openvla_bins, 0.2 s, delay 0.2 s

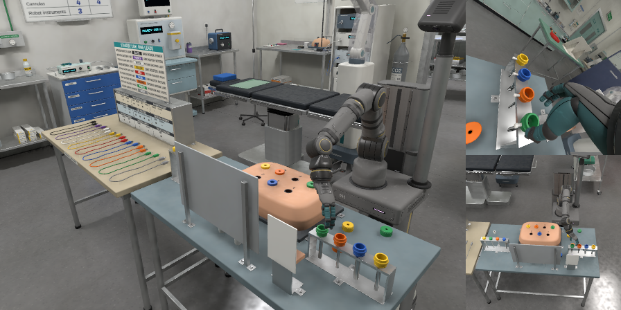R 281 192 1022, 4 91 40, -5 40 -91, 54, tips 12 6 105, 20 73 105, 5 73 105. Base. Camera 757, -4 -91 -40

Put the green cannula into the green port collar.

128 131 129 128 128 128 170 128 128 128 128 128 128 128 128 128 128 128 128
